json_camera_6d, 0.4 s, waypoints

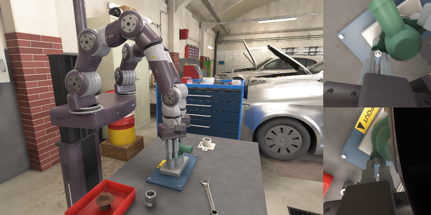R 40 179 714, 2 97 23, 93 -10 34, 12. L 69 153 815, 1 97 23, -93 9 -35, 12. Base. Camera 433, -2 -97 -23
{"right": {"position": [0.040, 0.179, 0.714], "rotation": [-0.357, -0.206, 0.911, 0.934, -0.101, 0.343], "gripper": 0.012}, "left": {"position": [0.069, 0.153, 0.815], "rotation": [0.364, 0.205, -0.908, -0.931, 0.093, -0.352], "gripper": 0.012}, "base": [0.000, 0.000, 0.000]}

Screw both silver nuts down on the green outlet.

{"right": {"position": [0.030, 0.179, 0.715], "rotation": [0.543, -0.196, 0.817, 0.840, 0.115, -0.531], "gripper": 0.000}, "left": {"position": [0.079, 0.154, 0.814], "rotation": [-0.533, 0.200, -0.822, -0.846, -0.106, 0.523], "gripper": 0.000}, "base": [0.000, 0.000, 0.000]}
